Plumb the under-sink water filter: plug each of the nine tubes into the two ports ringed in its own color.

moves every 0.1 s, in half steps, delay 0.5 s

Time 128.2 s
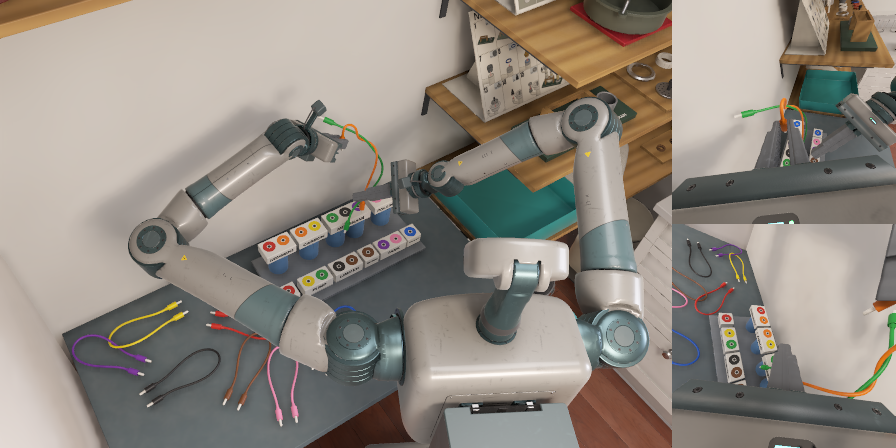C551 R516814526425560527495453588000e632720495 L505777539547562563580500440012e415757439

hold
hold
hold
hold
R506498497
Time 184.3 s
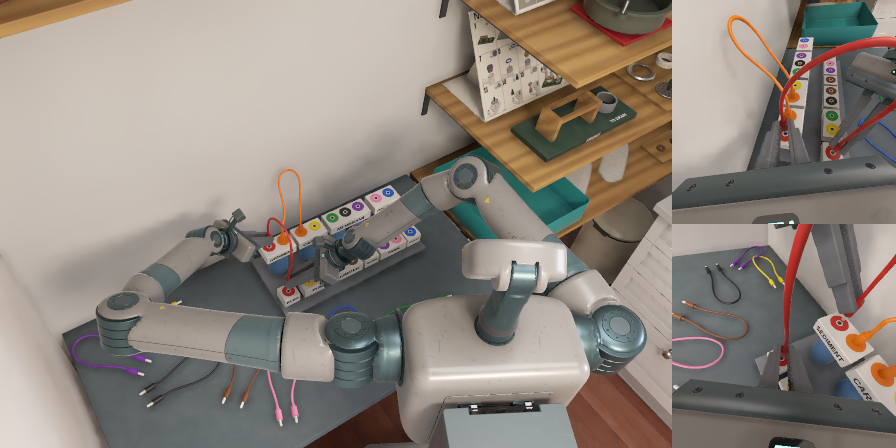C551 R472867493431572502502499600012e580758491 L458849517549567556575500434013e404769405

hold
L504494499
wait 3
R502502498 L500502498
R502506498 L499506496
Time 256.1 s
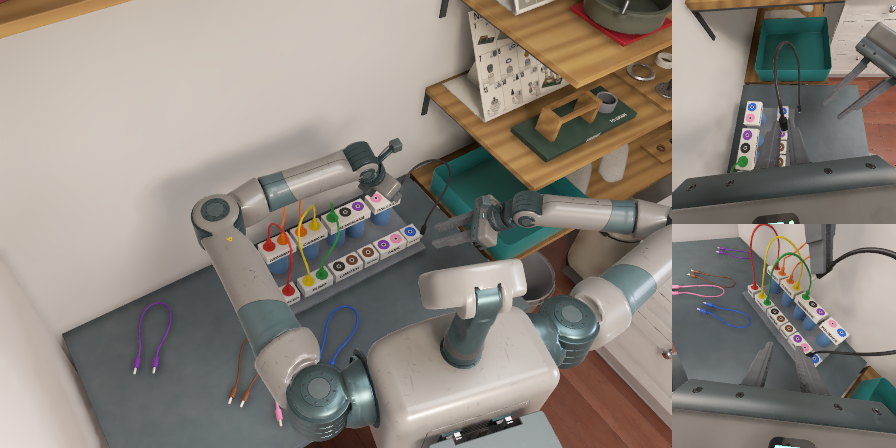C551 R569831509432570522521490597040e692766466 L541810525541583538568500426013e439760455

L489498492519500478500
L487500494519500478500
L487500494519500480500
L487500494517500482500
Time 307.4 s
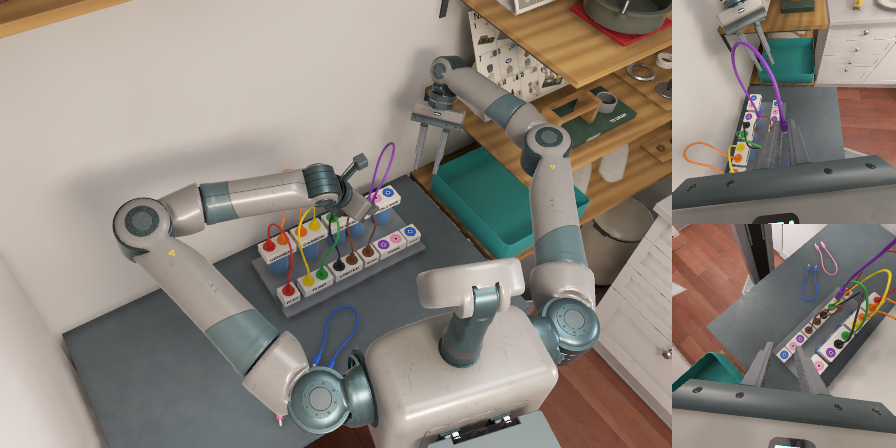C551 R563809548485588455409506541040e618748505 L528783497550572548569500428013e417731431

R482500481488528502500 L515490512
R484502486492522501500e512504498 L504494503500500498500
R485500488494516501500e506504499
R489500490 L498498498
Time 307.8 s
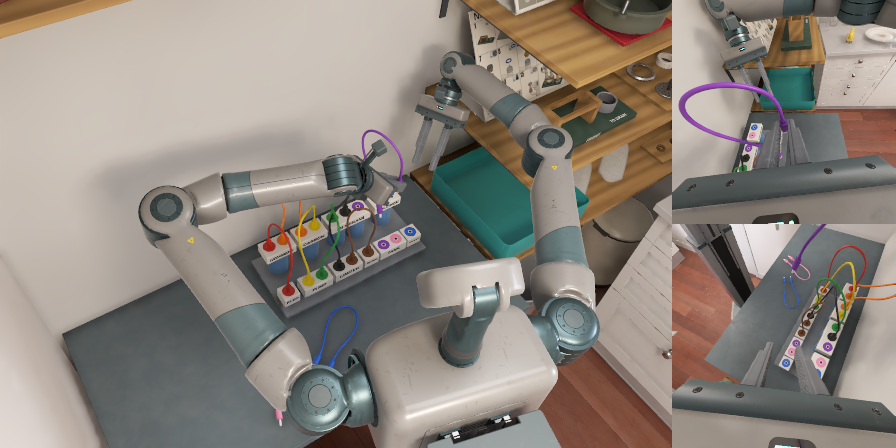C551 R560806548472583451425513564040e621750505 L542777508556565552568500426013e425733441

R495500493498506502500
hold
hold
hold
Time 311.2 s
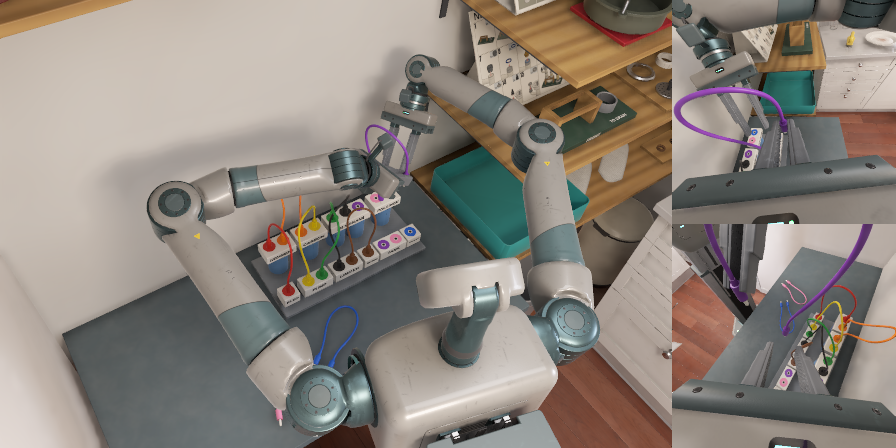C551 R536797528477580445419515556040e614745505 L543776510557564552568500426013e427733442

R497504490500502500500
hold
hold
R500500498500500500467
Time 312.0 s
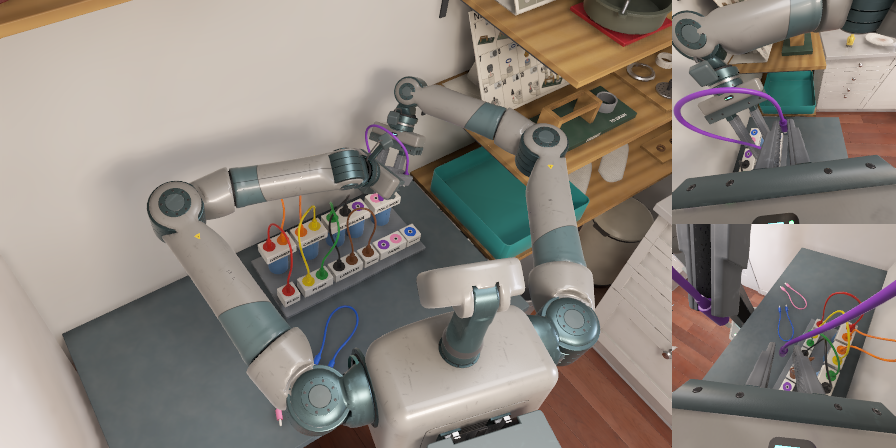C551 R531804519476580445419515557033e616748506 L543776510557564552568500426013e427733442

hold
hold
hold
hold
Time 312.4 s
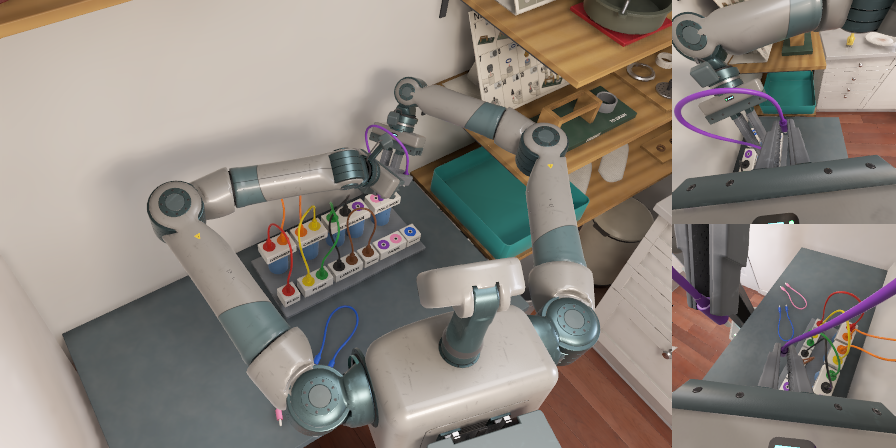C551 R531804519476580445419515557012e616747506 L543776510557564552568500426013e427733442

hold
R500498498
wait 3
R499504504 L500512500500498500500
R496510512500502500500 L499528504500494500500
R493524525502506502500 L497560510500488500500
R489536539502510502500 L494586515502482500500
R485546550503516504500 L493610521502474500500e518580533
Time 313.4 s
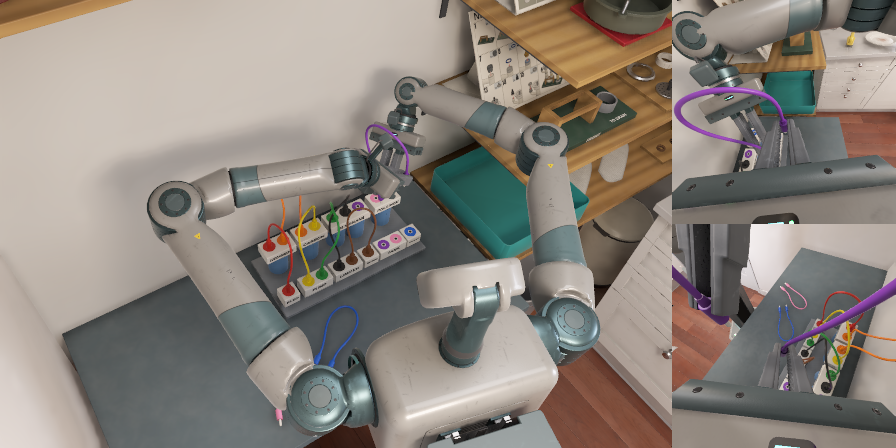C551 R531804519476580445419515557012e616747506 L543776510557564552568500426013e427733442

R482552556505520507500 L495620524502468500500e525596538
R482554558507522507500 L495624526500464500500e533602539
R484554556507522507500 L495626526500460500500e541610540
R485554554507524507500 L494624527500460500500
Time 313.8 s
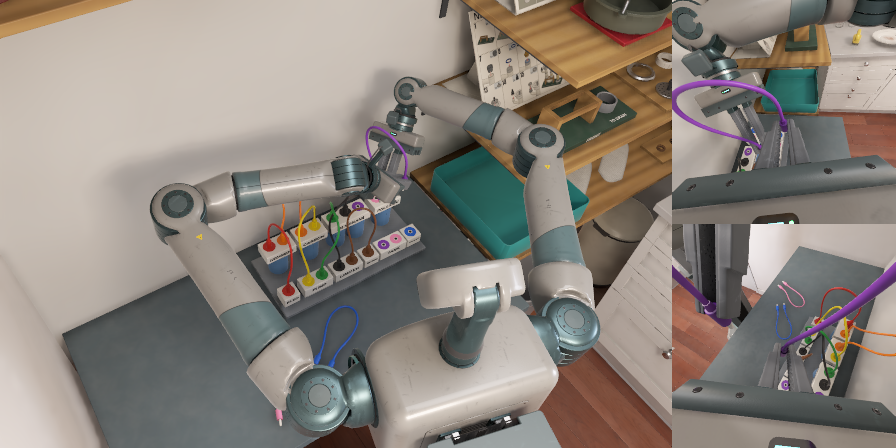C551 R530808524474580446421514559012e614750506 L542786512553564555572500431013e428739445

R483556554507524507500 L494624527502458500500
R483558552507524505500 L496622532502460500500e559612526
R483560552507522505500 L496624532502460500500e564608521
R483562550505522505500 L495626536500464500500e567602515
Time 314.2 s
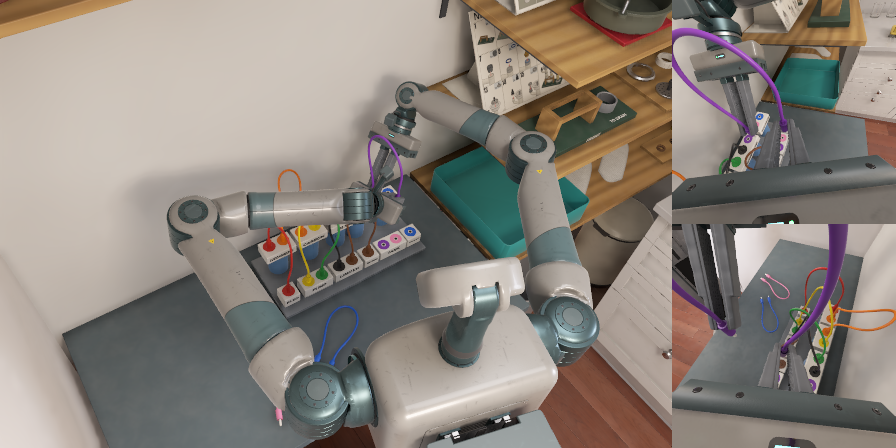C551 R526818535464580452428509569012e612757507 L541809517540564565585500448013e433757451

R485564549505520505500 L495628536500468500500e562602506
R486566543506514503500 L497624536500474500500e555592499
R489562535506508503500 L497614536500484500500e547580494
R491556525 L500596532500492500500e535562493
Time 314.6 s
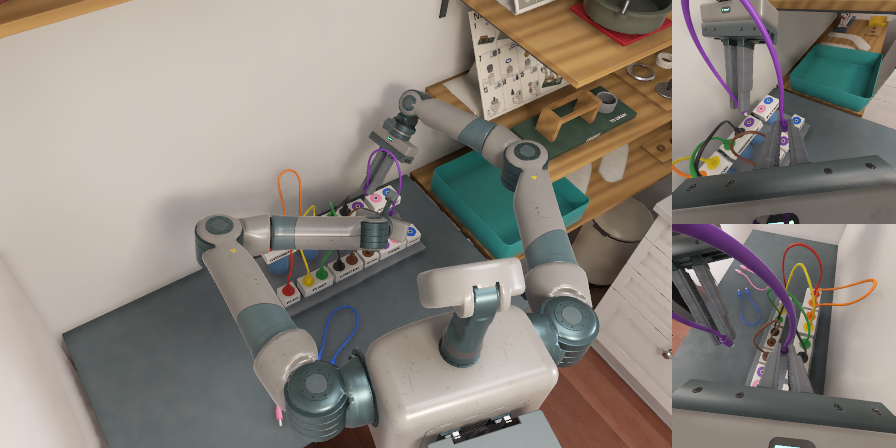C551 R523829545455580461439504579012e610764507 L541832523522564574596500471013e443777456

R494548513 L498578528e525546493
R497532506500502498500 L499554520
R498520500 L498534512
R501508496 L499516506
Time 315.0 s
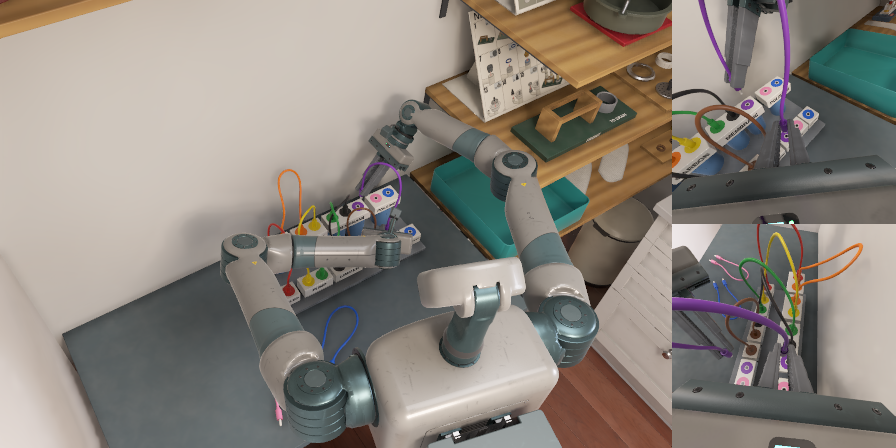C551 R521841554449580468446500584012e604772506 L540854530509564576599500488013e454794457

hold
hold
hold
hold
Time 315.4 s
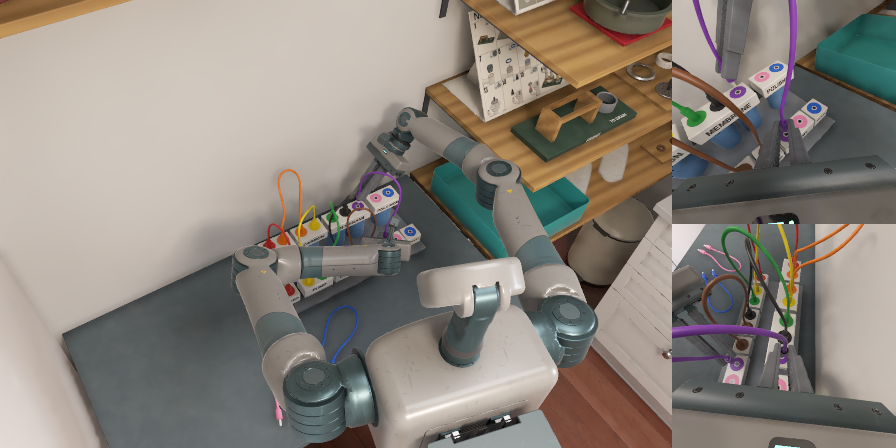C551 R520848556449580468448500585012e597777505 L540866535509564576599500489013e457801456

hold
R499496494 L500496498
R499496492
hold
R501496494
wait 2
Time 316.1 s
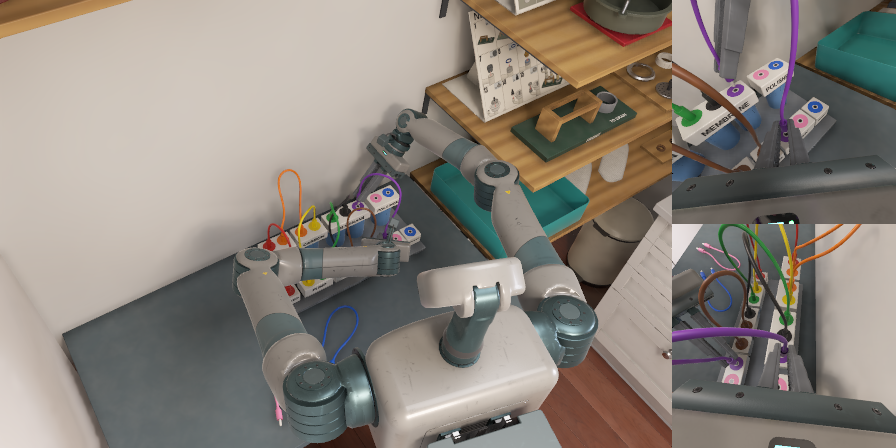C551 R520849556449580469448500585012e597777505 L540867535509564576599500489013e458802456

hold
R499500494 L500502498
R499504494 L498506498
R499508494 L499510496
R501510496 L499510496
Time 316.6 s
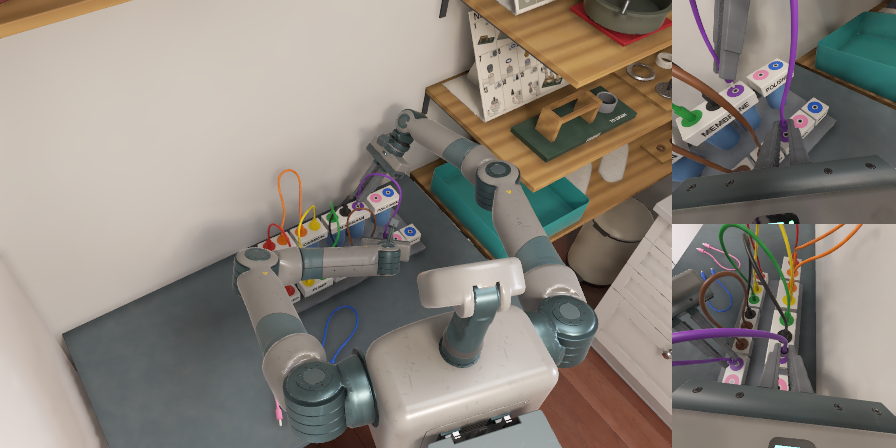C551 R520849556449580469448500585012e598777505 L541867535509564576599500489013e458801456

R501510496 L498510498
R501510494 L500510498
R501510494 L500510498
R501508494 L498508498
hold
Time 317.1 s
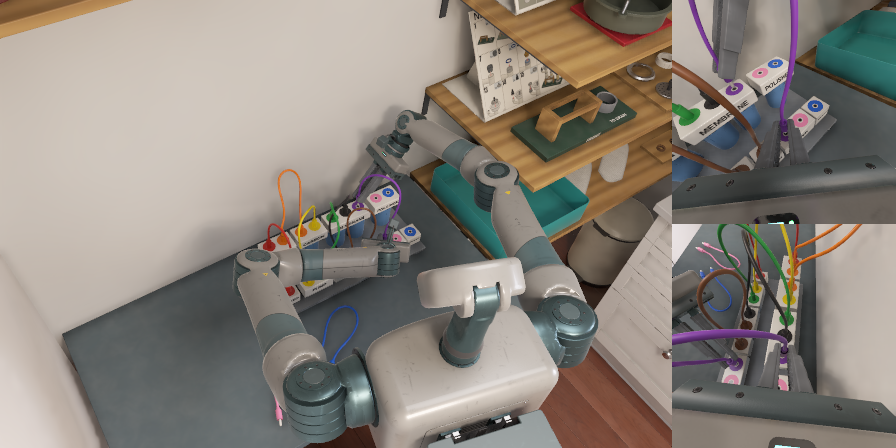C551 R520851556449580469448500585012e597778505 L541869535509564576599500489013e458803455

hold
R501514496 L498516500
R501522496 L498524498
R501528496 L498528498
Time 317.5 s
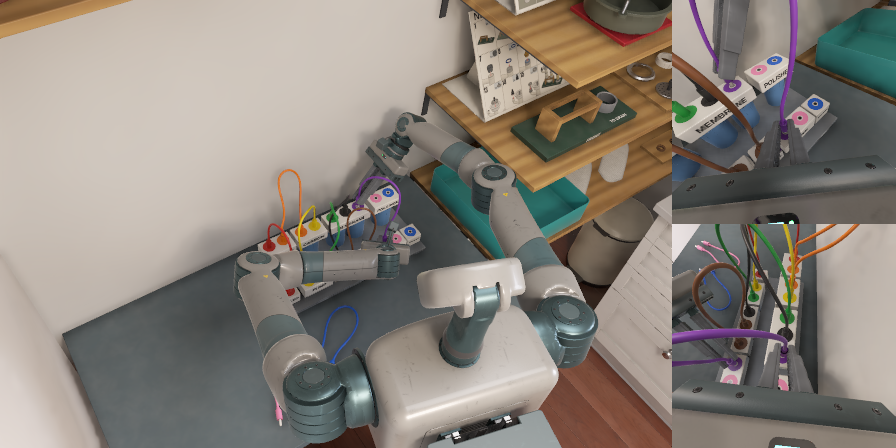C551 R520852556449580469448500585012e596779504 L541870535509564576599500489013e458804455

R501534496 L498534500e510510499
R501532496 L498532500
R501538496 L498538500
R501542496 L498542500
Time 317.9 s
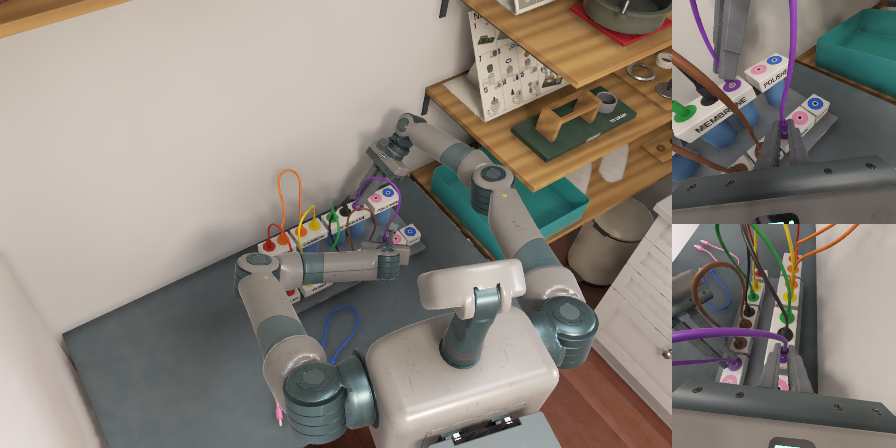C551 R520853556449580469448500585012e595780504 L541871535509563577599500489013e459805454

R501546496 L498546500
R499548496 L498548500
R499548496 L498548498
hold
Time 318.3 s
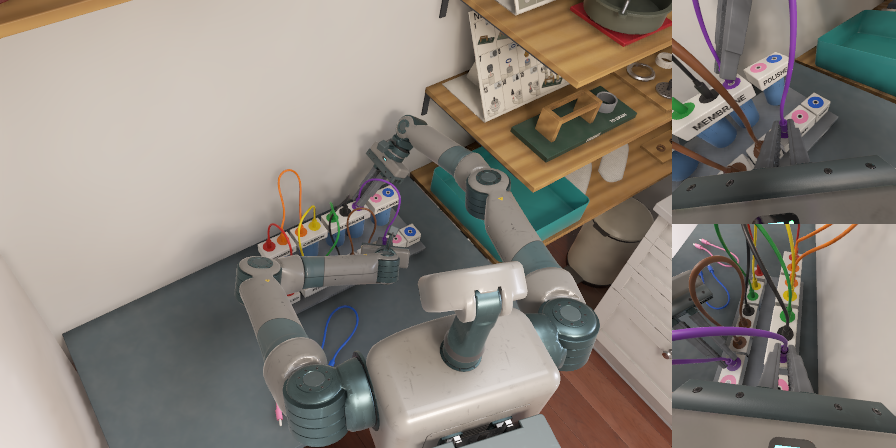C551 R520854556448580469448499585012e592782503 L541872535509561578599500489013e459806454

hold
hold
R501530496 L499528496
R501520496 L498518498
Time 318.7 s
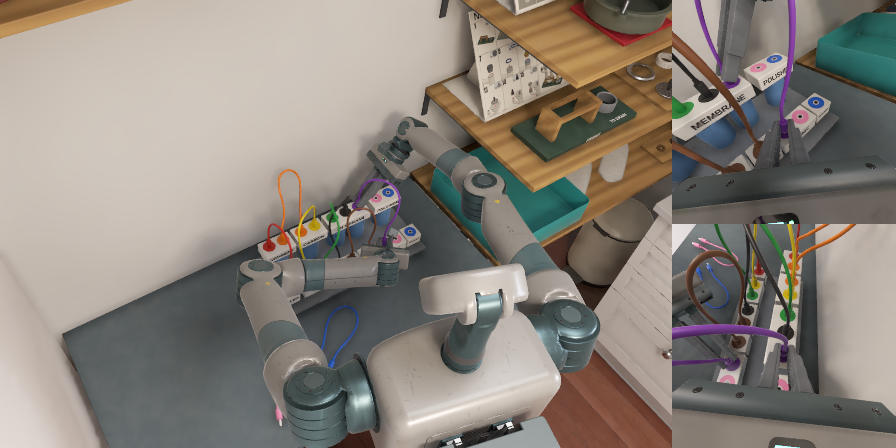C551 R520855556448579469448499585012e589783503 L541874535509561579599500489013e460808453

R501508496 L498510498
R501498496 L498500498
R501492496e514484504 L498496498
R501490496e506486501 L498492498
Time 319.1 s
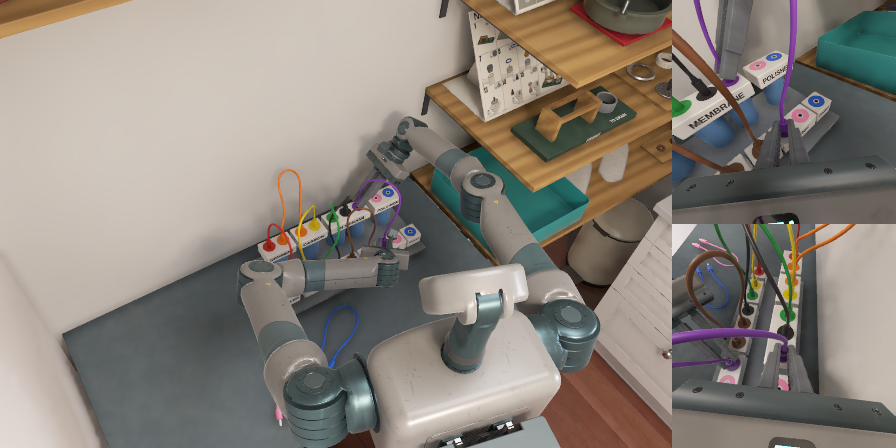C551 R520855556448579469448499585012e589783503 L541874535509560579599500489013e460808453

R501488496
hold
R501488496502500500500
hold
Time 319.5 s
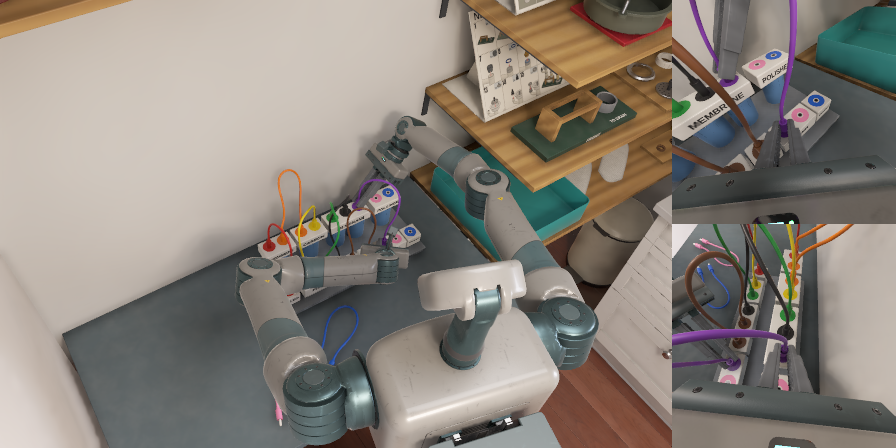C551 R520855556449580468447500585012e594782504 L541874535509563577599500488013e459807454

hold
R501492496502500500510 L498496498502498500510
R501496496 L498498498
L499502496500500500500
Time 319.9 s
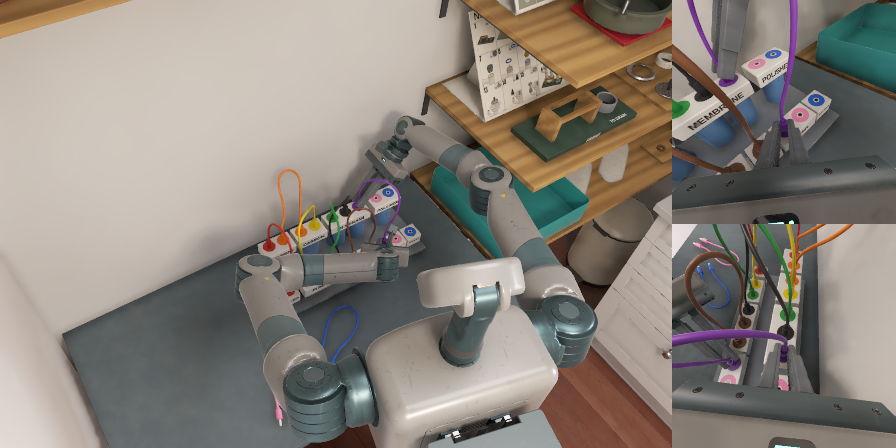C551 R520855556449580468447501585012e595780504 L541874535509564576599500489013e459806454

R503502494 L499504496
R508488499 L498494488e496490503
R516470504 L496480473
R525438509500502500500 L493458447
